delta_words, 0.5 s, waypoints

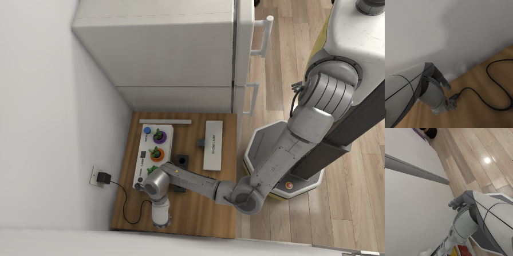R 403 1243 732, -95 29 -13, 17 81 56, 104, tips 9 -10 133, 25 112 135, 7 113 135, -11 113 131. L -269 1129 69, 0 100 1, 1 -1 100, 17, tips 15 -28 134, 16 -74 135, 7 -47 80, -11 -43 71. Base. Camera 2046, -12 92 39, 99 13 0

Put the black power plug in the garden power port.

R right 0 tipaway 0t500500500i500500500m500500500r500500500 L down 22 tipaway 0 open 1t500500500i500500500m500500500r500500500 B500500500
